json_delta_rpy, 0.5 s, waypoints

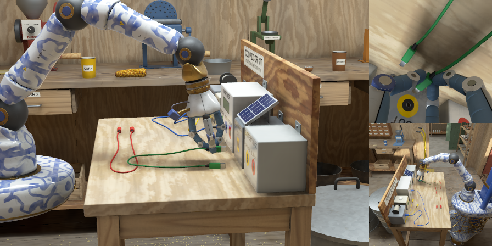R 591 -199 45, 21 -3 -98, 6 100 -2, 7, tips 0 -15 145, 8 7 143, -5 7 142. Base. Camera 304 -1695 474, 14 96 -23, 99 -15 -1

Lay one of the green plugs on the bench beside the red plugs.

{"arm": {"position": {"x": -0.3, "y": 0.1, "z": 8.5}, "rotation": {"roll": 0.1, "pitch": 0.0, "yaw": 0.0}, "grip": 0.00, "thumb": {"thumb_x": 0.0, "thumb_y": 13.5, "thumb_z": -6.6}, "index": {"index_x": -10.7, "index_y": -9.0, "index_z": -7.4}, "middle": {"middle_x": 8.2, "middle_y": -8.9, "middle_z": -6.3}}, "base": {"forward": 0.7, "left": -0.6, "turn_left": 0.0}}
